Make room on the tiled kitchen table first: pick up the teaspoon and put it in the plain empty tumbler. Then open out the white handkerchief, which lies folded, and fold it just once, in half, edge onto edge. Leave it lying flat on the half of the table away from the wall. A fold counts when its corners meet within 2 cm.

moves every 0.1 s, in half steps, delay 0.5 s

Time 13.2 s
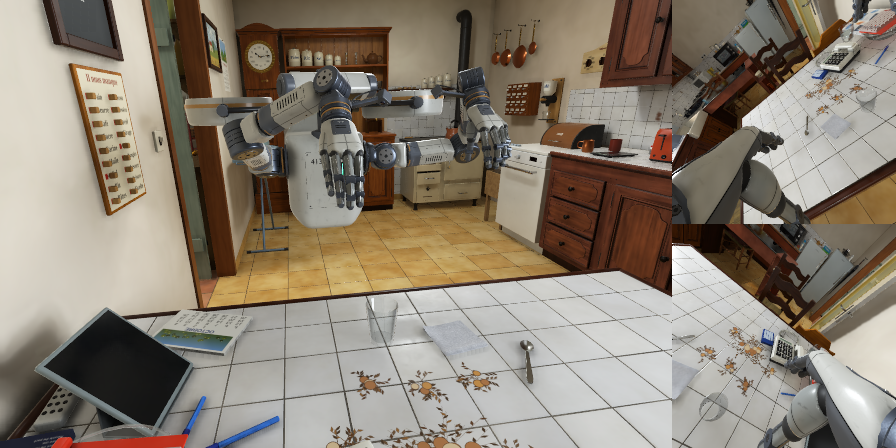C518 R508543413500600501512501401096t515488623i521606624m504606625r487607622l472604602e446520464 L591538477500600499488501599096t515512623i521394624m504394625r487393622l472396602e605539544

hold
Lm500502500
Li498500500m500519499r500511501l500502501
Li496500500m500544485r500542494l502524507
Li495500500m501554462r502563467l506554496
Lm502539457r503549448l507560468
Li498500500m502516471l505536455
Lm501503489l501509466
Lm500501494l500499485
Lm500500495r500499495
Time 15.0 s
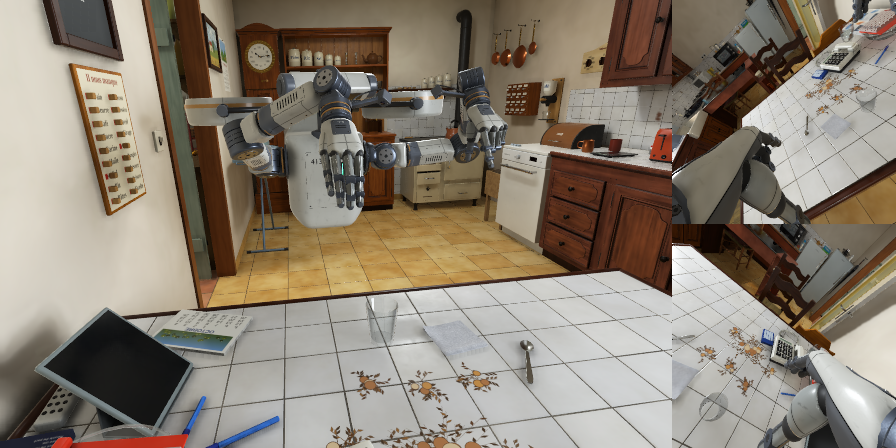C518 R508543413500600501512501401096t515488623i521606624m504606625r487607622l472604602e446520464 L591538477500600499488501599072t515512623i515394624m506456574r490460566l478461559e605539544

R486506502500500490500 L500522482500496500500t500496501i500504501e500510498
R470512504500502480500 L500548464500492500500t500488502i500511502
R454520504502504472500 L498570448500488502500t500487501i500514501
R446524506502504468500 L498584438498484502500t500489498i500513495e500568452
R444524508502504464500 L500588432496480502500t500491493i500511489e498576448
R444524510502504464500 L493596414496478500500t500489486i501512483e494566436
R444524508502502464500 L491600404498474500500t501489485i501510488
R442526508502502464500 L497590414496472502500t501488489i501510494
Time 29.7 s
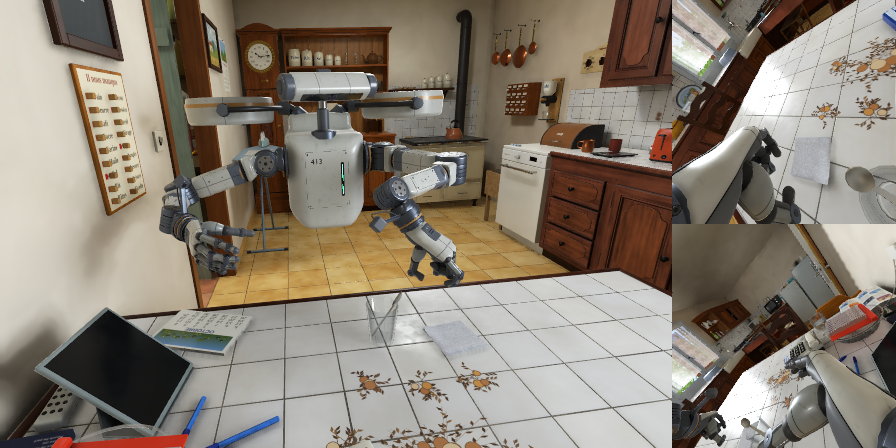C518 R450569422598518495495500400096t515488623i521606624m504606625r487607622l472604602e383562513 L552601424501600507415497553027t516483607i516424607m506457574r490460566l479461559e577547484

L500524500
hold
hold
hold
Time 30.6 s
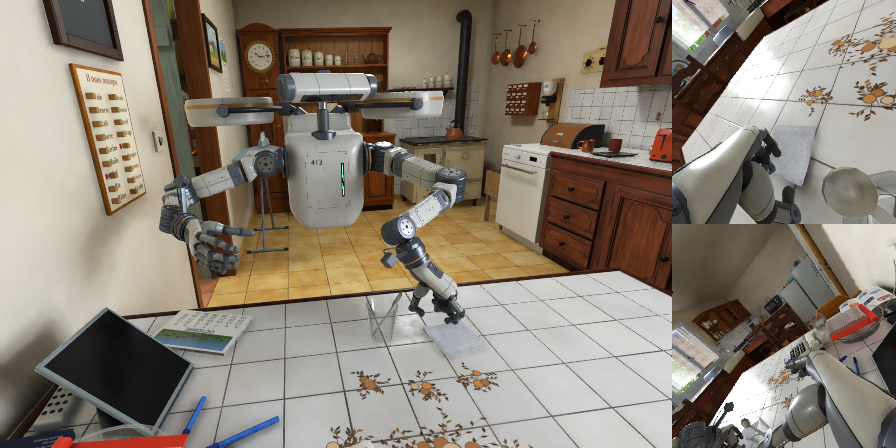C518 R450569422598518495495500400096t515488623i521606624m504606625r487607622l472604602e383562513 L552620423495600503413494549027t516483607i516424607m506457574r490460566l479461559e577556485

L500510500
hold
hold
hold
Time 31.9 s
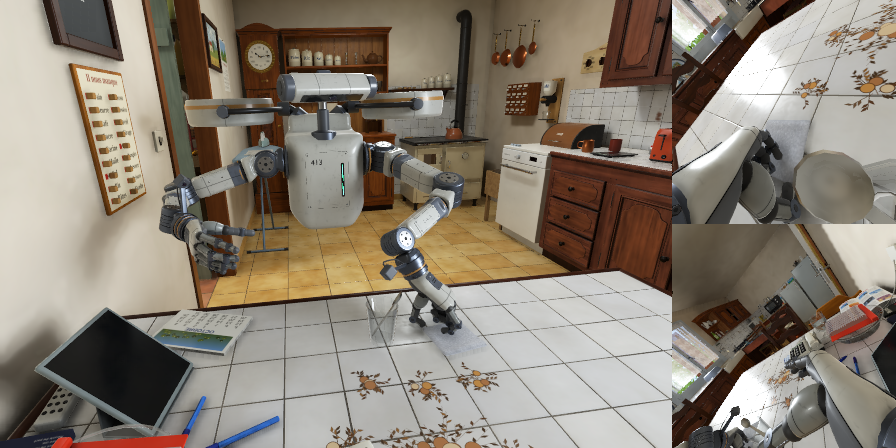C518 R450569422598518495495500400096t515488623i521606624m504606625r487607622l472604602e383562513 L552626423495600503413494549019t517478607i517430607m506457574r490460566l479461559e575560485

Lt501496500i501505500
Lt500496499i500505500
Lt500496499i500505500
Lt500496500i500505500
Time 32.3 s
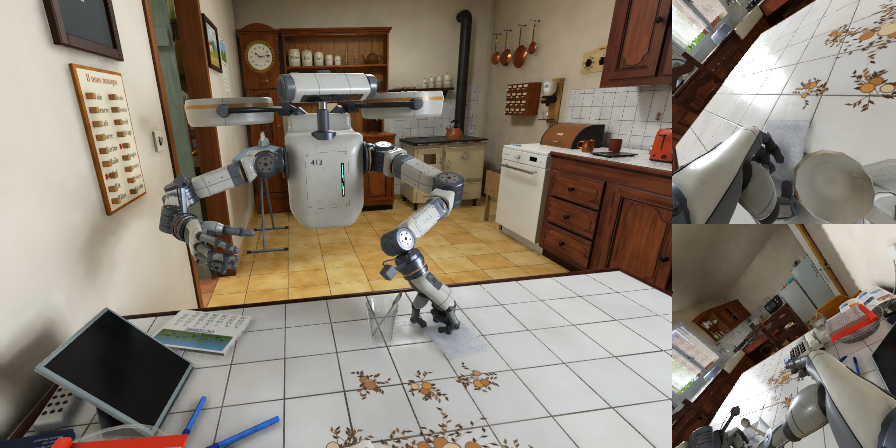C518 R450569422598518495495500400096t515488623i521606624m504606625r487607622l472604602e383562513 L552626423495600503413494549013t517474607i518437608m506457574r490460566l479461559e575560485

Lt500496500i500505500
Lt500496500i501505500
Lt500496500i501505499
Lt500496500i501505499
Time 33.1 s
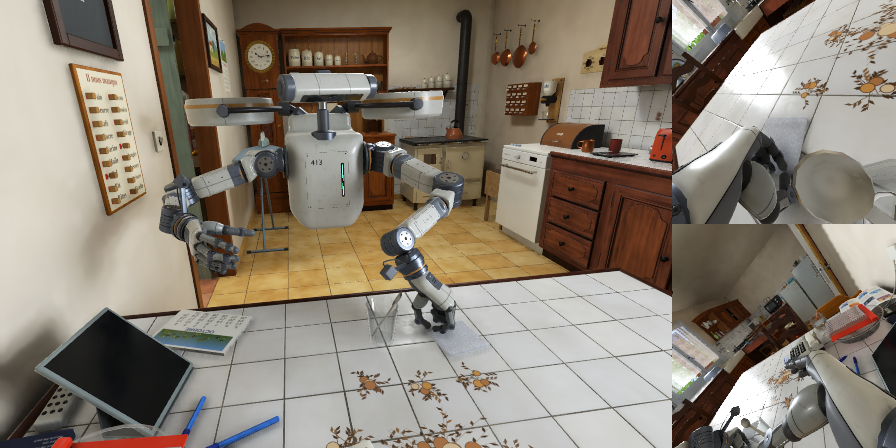C518 R450569422598518495495500400096t515488623i521606624m504606625r487607622l472604602e383562513 L552626423495600503413494549000t517465606i519449608m507457574r490460566l479461559e575560485

Lt500494499
Lt500498498
Lt501496497i501504497m500500499r500500499l500500499
Lt501493495i501507495m500500497r500500497l500500497
Lt501492495i501507495
Lm500500497r500500497l501500497
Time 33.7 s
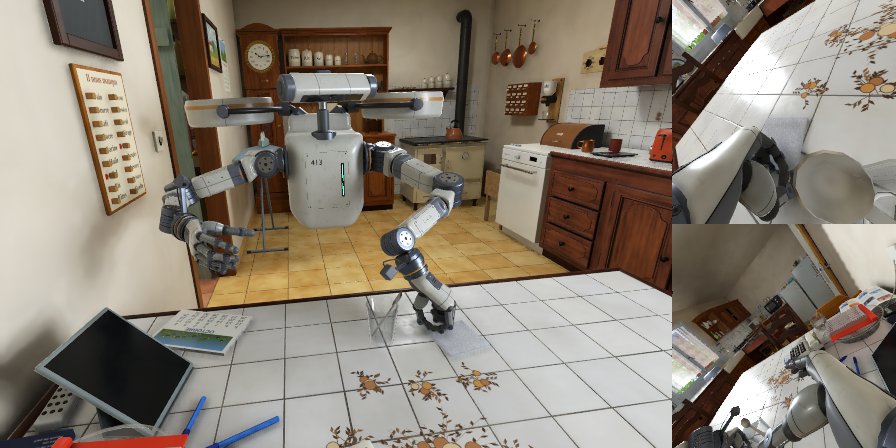C518 R450569422598518495495500400096t515488623i521606624m504606625r487607622l472604602e383562513 L552626423495600503413494549000t517460608i520450608m507457574r490460566l479461559e575560485

Lm500500497r500500497
L500496500m500500497r500500497l501499498
L500486500m500500497r500500497l500500498
L502474498m500500497r500499497l500500498
L506464496m500500497r500499497l500500498
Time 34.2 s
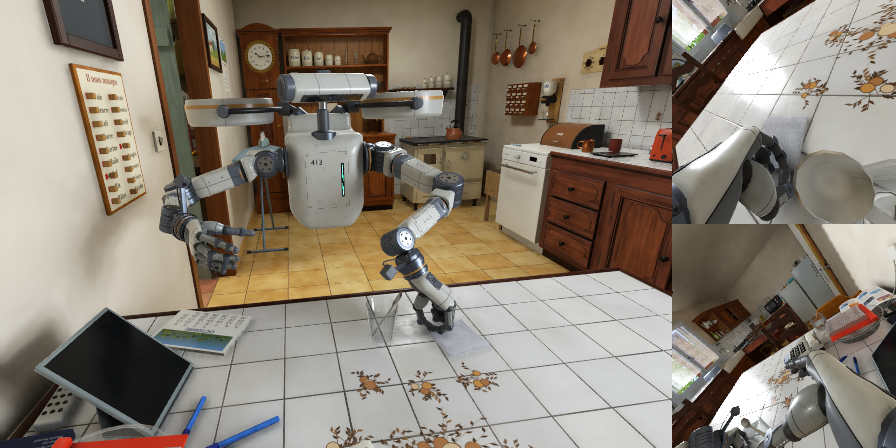C518 R450569422598518495495500400096t515488623i521606624m504606625r487607622l472604602e383562513 L552626423495600503413494549000t517460607i520451607m507457571r490460563l479461557e575560485

L510458494m500500497l500499498
L514452494r500499498
L510462496m500499498l500499499
L504482498r500499499l500499499
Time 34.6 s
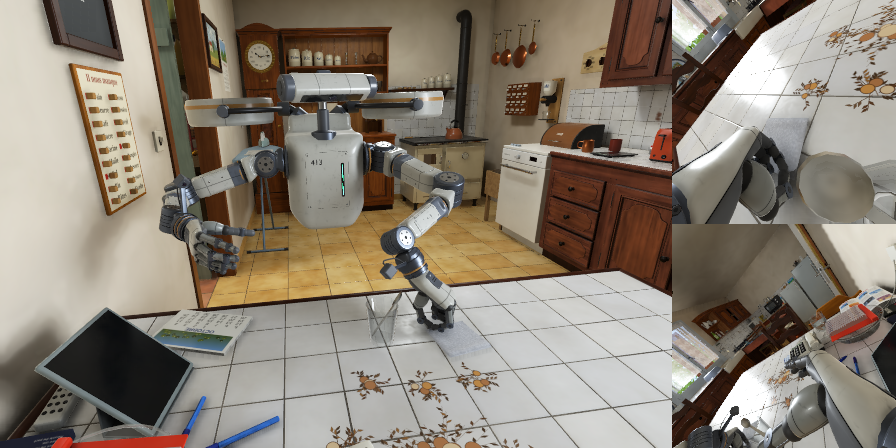C518 R450569422598518495495500400096t515488623i521606624m504606625r487607622l472604602e383562513 L552624423495600503413494549000t517460607i519451607m507456567r490460560l479460554e576559485

Lm500499499r499498499
hold
hold
hold
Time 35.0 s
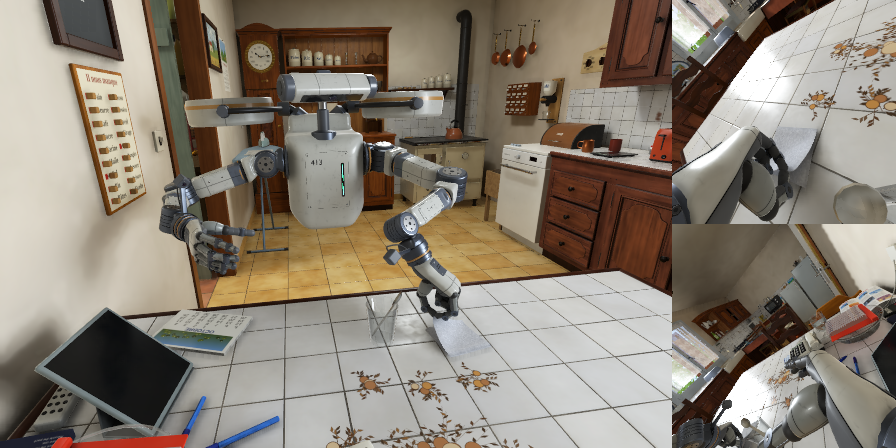C518 R450569422598518495495500400096t515488623i521606624m504606625r487607622l472604602e383562513 L554615422495600503413494549000t517460607i519451607m507456564r490459557l478459552e578555485

L488516506498502496500
L478530512496504494500
L476534512496504496500
L480532508498502498500
L486532508500502498500
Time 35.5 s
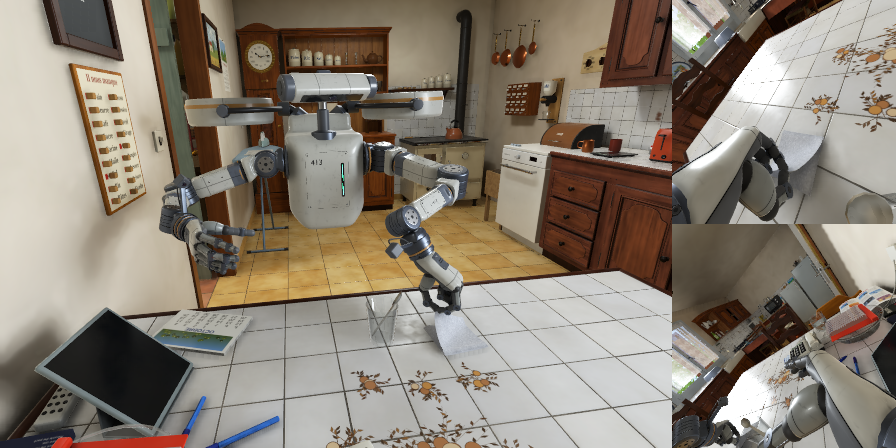C518 R450569422598518495495500400096t515488623i521606624m504606625r487607622l472604602e383562513 L554614422495600503413494549000t517460607i519451607m507455563r490457556l478458551e578554485

L490528506
L494516502
L498504500
hold
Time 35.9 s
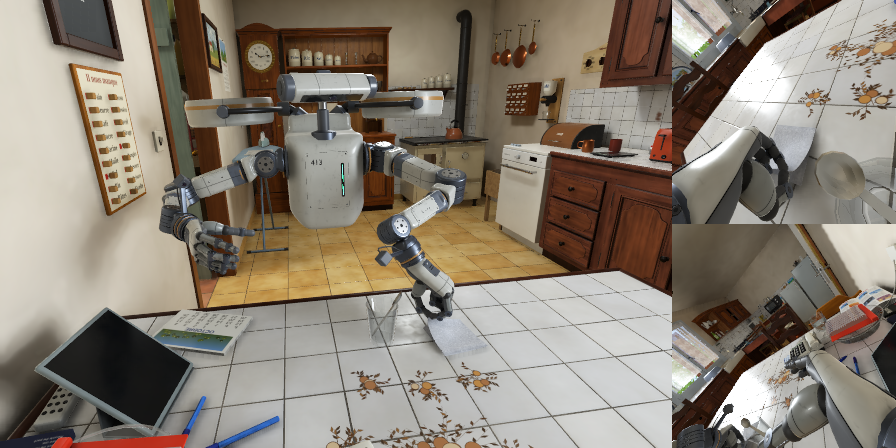C518 R450569423598518495495500400096t515488623i521606624m504606625r487607622l472604602e383562513 L550621424498600501414498551000t517460607i519451607m507455563r490457556l478458551e576558485

hold
L504500500t502495497i501504497m500500501r500500501l500500501
L506500498t500504500i499492500m500500502r500501504
L506502496t498516501i497480501m500501506r500502508l501502504
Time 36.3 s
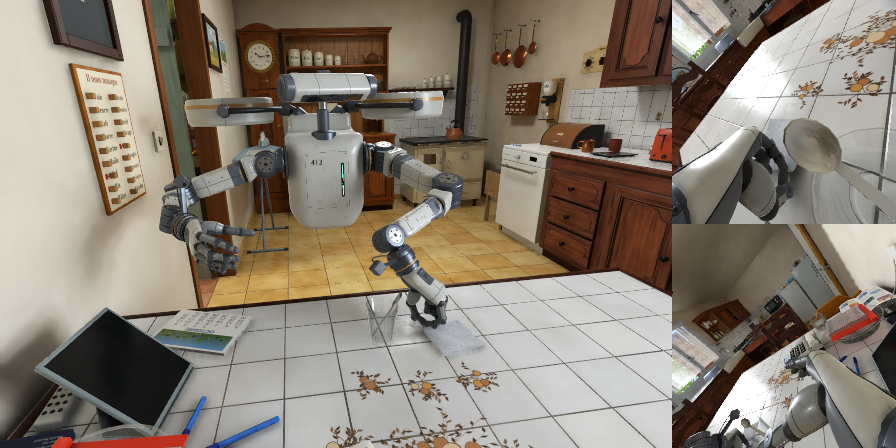C518 R450569422598518495495500400096t515488623i521606624m504606625r487607622l472604602e383562513 L549624425499600501414498551000t517460607i519451607m507455563r490457556l478458551e575560485

L504502496t499521501i497477501m500503509r500501506l501503507
L504500498i497482500m499501508r500500502l501502506
L504500498t500509500i499491499m499500505r500500502
L504500496t500503499l500500502
L504500496r500500502
L504502498
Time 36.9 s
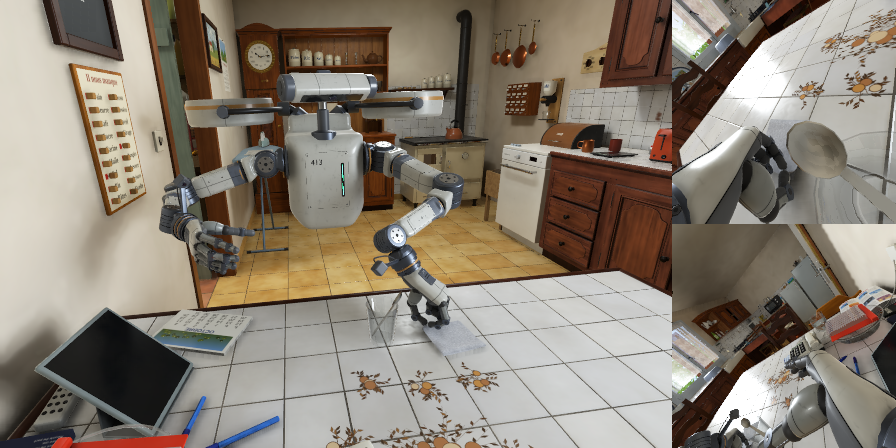C518 R450569422598518495495500400096t515488623i521606624m504606625r487607622l472604602e383562513 L550625424499600501414498551009t516470608i518437608m507456567r490459562l478460554e575560485

L506502498r500501501
L506504498502500502500
L504506498502500506500
L502508498502500506500
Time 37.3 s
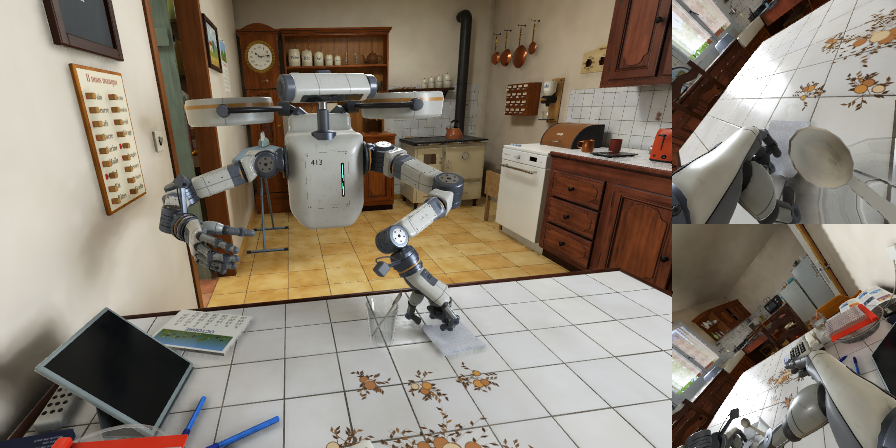C518 R450569422598518495495500400096t515488623i521606624m504606625r487607622l472604602e383562513 L551625424499600501414498551027t516482607i516424607m506457574r490459565l478461559e575560485

L500508500504500506500
hold
L500502500
hold
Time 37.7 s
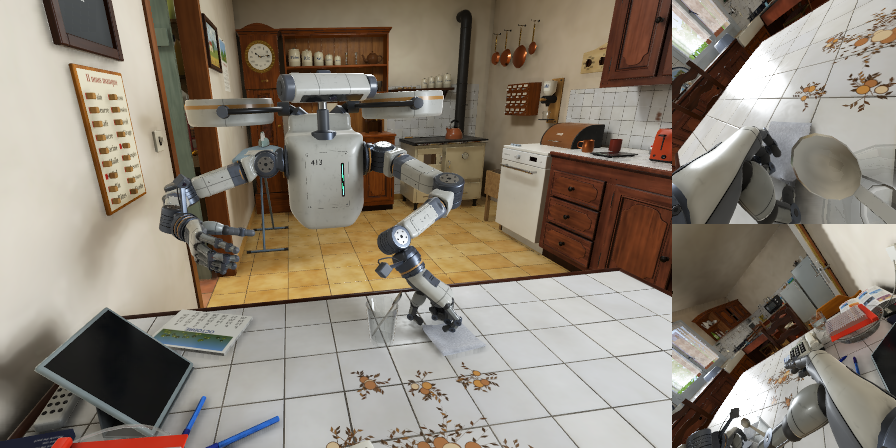C518 R450569422598518495495500400096t515488623i521606624m504606625r487607622l472604602e383562513 L552625423497600502414497551027t516482607i516424607m506457574r490460566l478461560e576561485

hold
Lt501495500i501505501
hold
Li501505500
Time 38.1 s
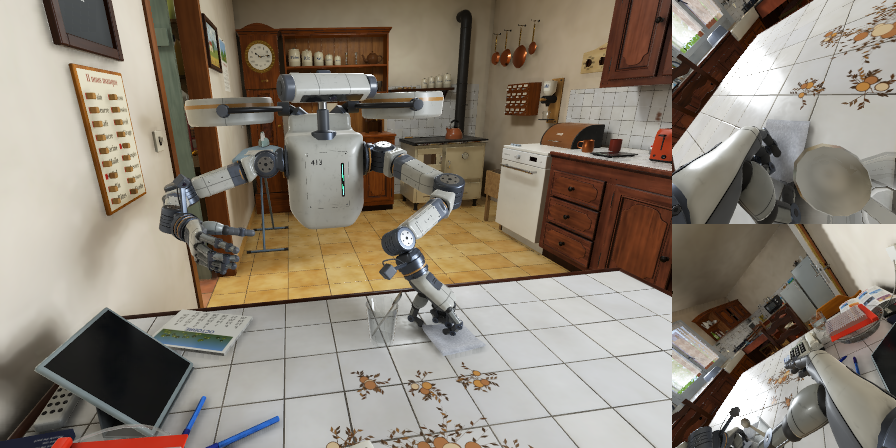C518 R450569423598518495495500400096t515488623i521606624m504606625r487607622l472604602e383562513 L552626423494600504414493551027t516482607i516424607m506457574r490460566l478461560e576561486

Li500505500
Li500505500
Lt500499499i500505500
Lt500497499i500505500
Lt501496500i501505501
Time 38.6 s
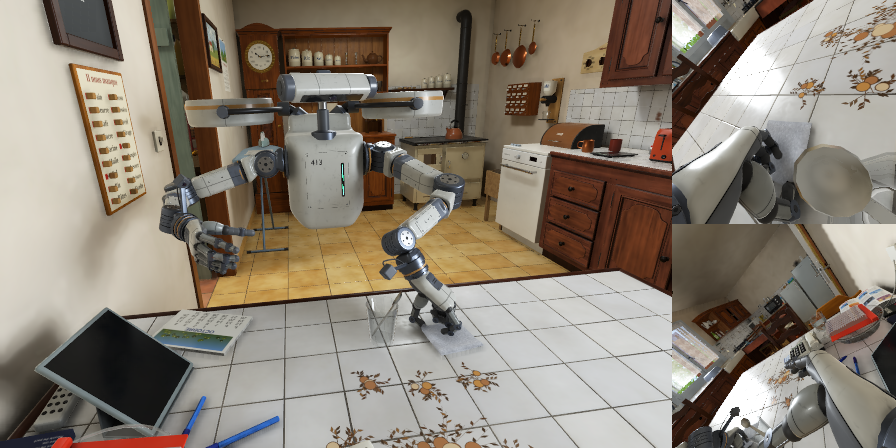C518 R450569423598518495495500400096t515488623i521606624m504606625r487607622l472604602e383562513 L552626423494600504414493551020t517478607i517429608m506457574r490460566l478461560e576561486

Lt501496500i501505500
Lt501496500i501505500
Lt500496500i500505500
Lt500496500i500505500
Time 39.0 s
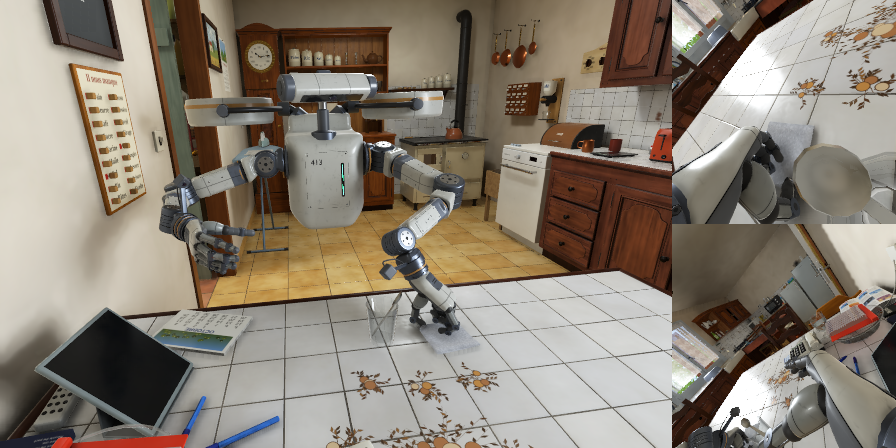C518 R450569423598518495495500400096t515488623i521606624m504606625r487607622l472604602e383562513 L552627423494600504414493551015t517476606i517435607m506457574r490460566l478461560e576561486

Lt500496500i500505500
Lt500496500i501505500
Lt500496500i501505500
Lt500496500i501505500
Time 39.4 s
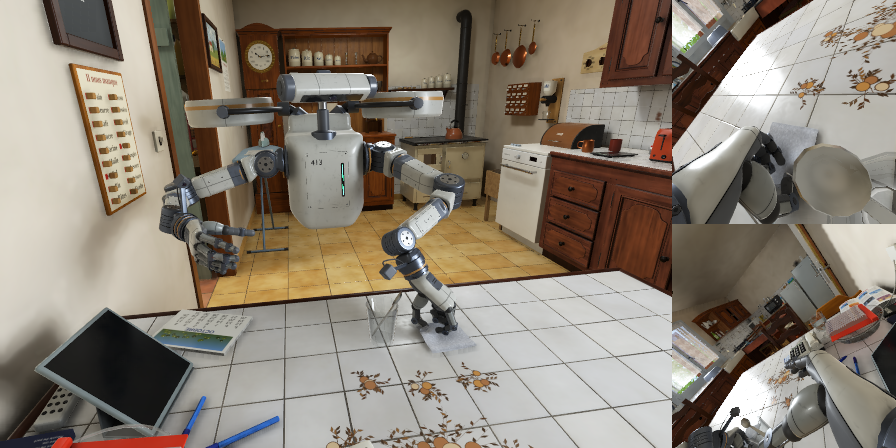C518 R450569422598518495495500400096t515488623i521606624m504606625r487607622l472604602e383562513 L552627423494600504414493551007t518471606i518441608m506457574r490460566l478461560e576561486

Lt500496500i500505499
Lt500496500i500505499
Lt500496499
Lt500499499i500501499
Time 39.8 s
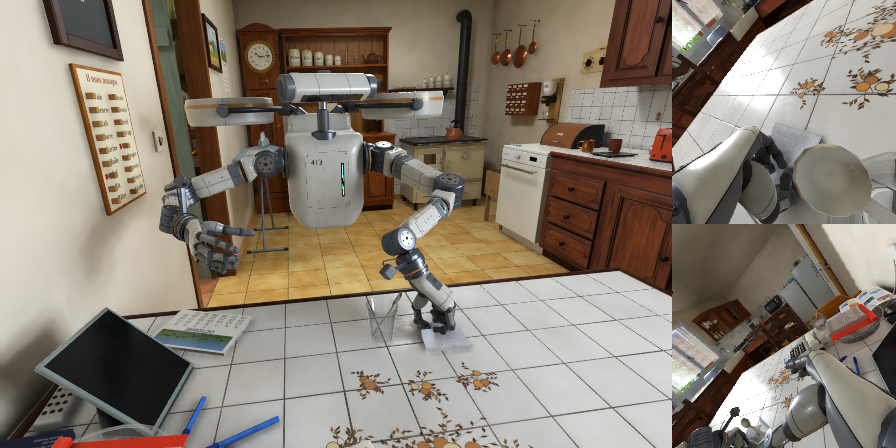C518 R450569423598518495495500400096t515488623i521606624m504606625r487607622l472604602e383562513 L552626423494600504414493551000t518466607i519446608m506457574r490460566l478461560e576561486

Lt500496498i501504497m500499499r500500499l501500499
Lt501493496i502507495m500500497r500500497l501500497
Lt501492496
Li500507495m500500497r500500497l501500497
L500498500i497506496m501500497r500500497l501499497
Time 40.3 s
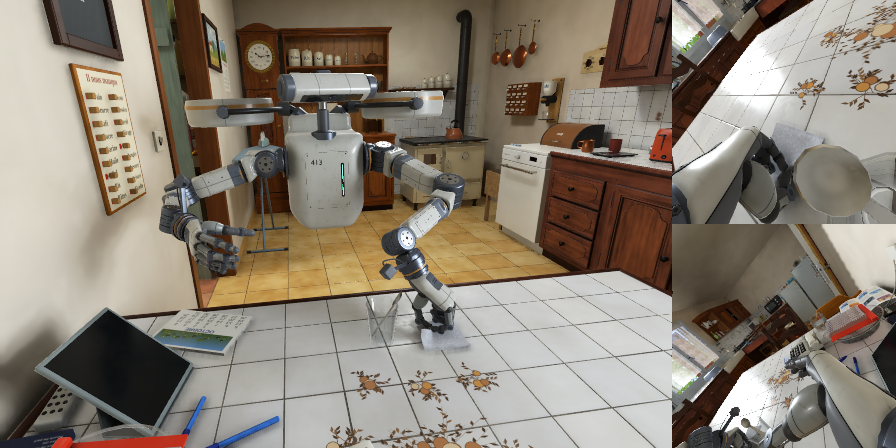C518 R450569423598518495495500400096t515488623i521606624m504606625r487607622l472604602e383562513 L552626423494600504414493551000t517464607i519449609m506457574r490460566l478461560e576561486

L500490500m501500497
L502480498m500500497r500499497l500500498e504484500
L506468496m500500497l500500498e506478500
L510460494m500500497r500499497l500500498e508478500
L512454494m500500497l500499498e510480502
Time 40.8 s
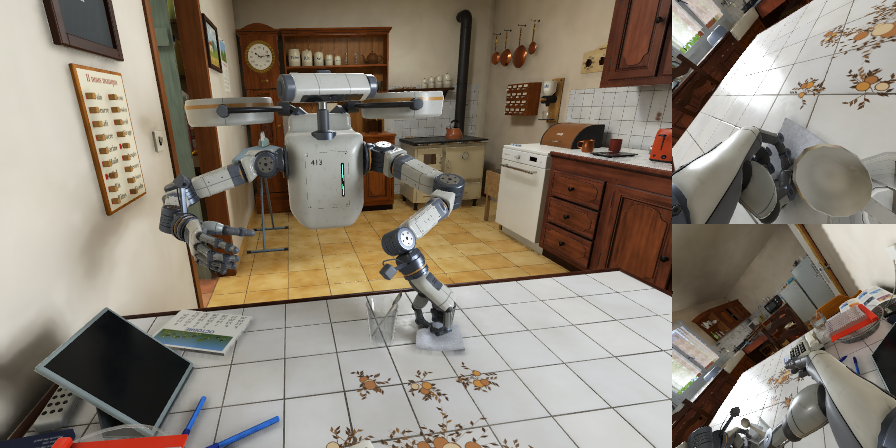C518 R450569422598518495495500400096t515488623i521606624m504606625r487607622l472604602e383562513 L552627423494600504414493551000t518463606i524450608m506457570r490460562l479461556e576561486

L510456494m500499498r500499498e508478500
L506472496r500499499l500499499
L502492498m500499499r500499499l500499499
Lm500499499r500499499
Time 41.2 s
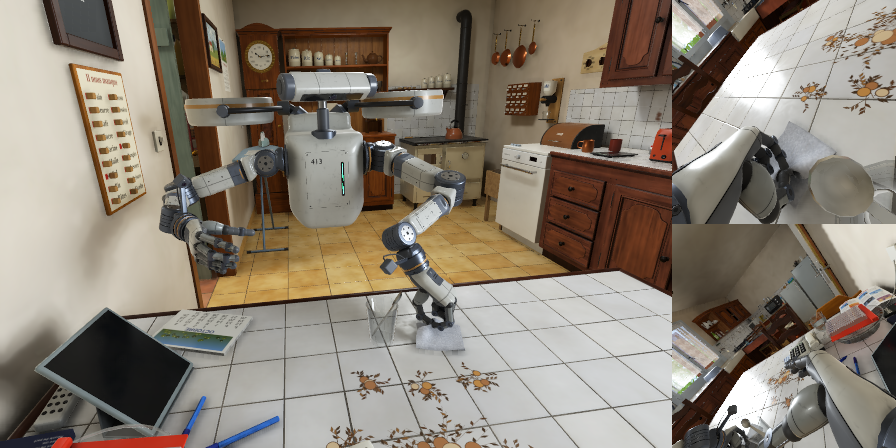C518 R450568422598518495495500400096t515488623i521606624m504606625r487607622l472604602e383562513 L552621423494600504414493551000t517463606i521449608m507457566r490459559l479460553e577557486

Lr499499499
hold
hold
Lr500499500
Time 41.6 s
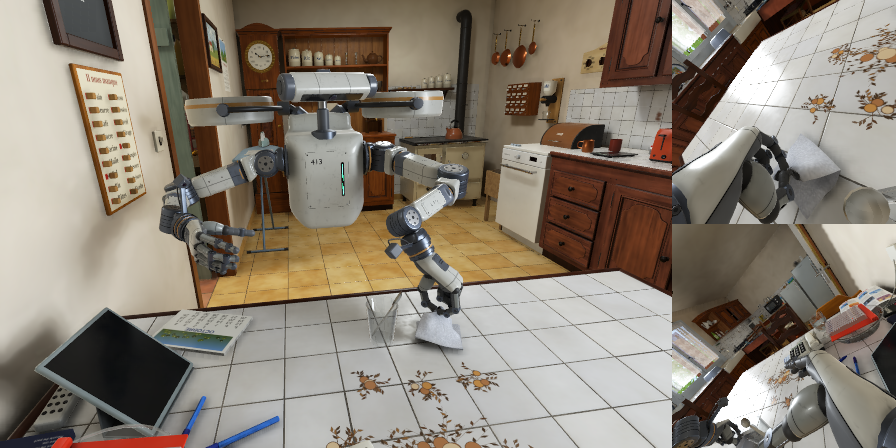C518 R450569423598518495495500400096t515488623i521606624m504606625r487607622l472604602e383562513 L554614422494600504414493551000t517463606i521449608m507456563r490458557l478459551e578554486

R500492500e500490500 L500492500e500492502
R500476500e500476500 L500476500e500478502
R500462500e500462500 L502462500e500462500
R500452502e498454500 L502452502e502454500
R500452500e498454500 L500452500e502456500
R500456500e500458500 L500456500e500462500
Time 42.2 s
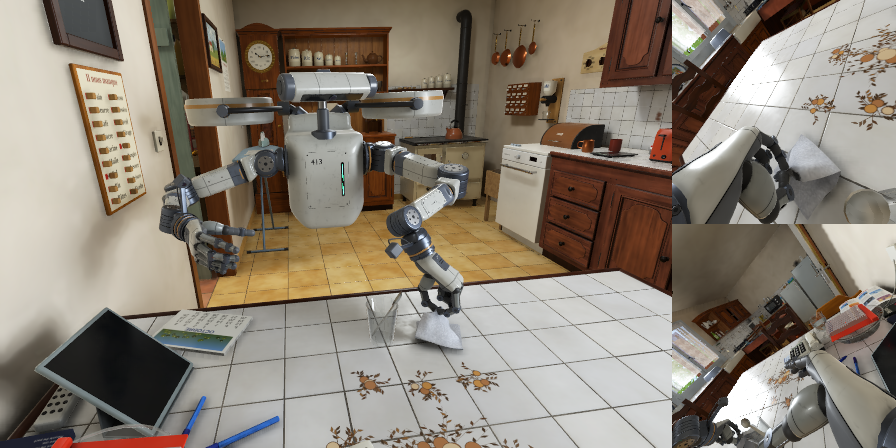C518 R450568422598518495495500400096t515488623i521606624m504606625r487607622l472604602e383561513 L554614422494600504414493551000t517463606i521449608m507455563r490457556l478459551e578553486

R500458500e500460500 L500458500e500460500
R500462500e500462500 L500462500e500462500
R500464500e500464500 L500464500e500462500
R500466500e500464500 L500466500e500464500
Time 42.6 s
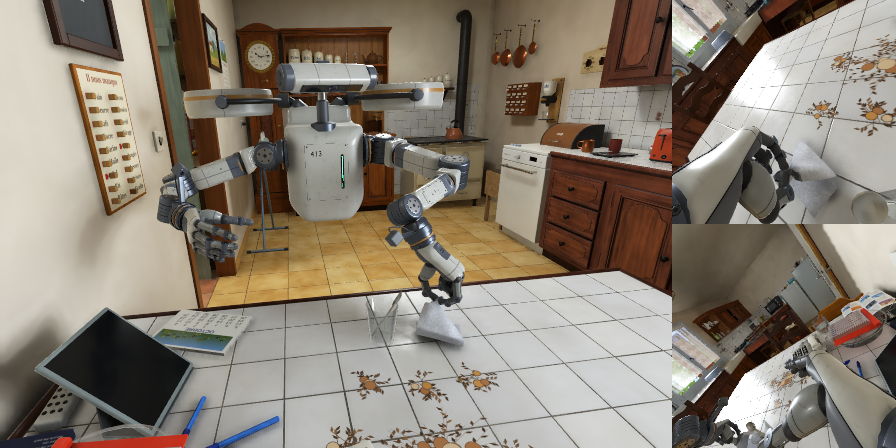C518 R450559423598518495495500400096t515488623i521606624m504606625r487607622l472604602e383551513 L554605422494600504414493551000t517463606i521449608m507455563r490457556l478459551e578544486

R500476500e502472500 L500474500e498468500
R500490500e502486500 Le496482500
hold
hold
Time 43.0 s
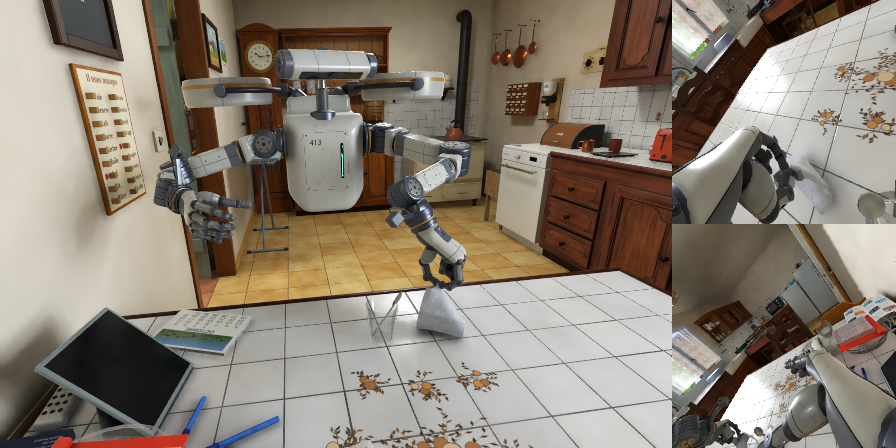C518 R450550423598518495495500400096t515488623i521606624m504606625r487607622l472604602e382543513 L554596422494600504414493551000t517463606i521449608m507455563r490457556l478459551e578536486

hold
hold
L500498500
hold
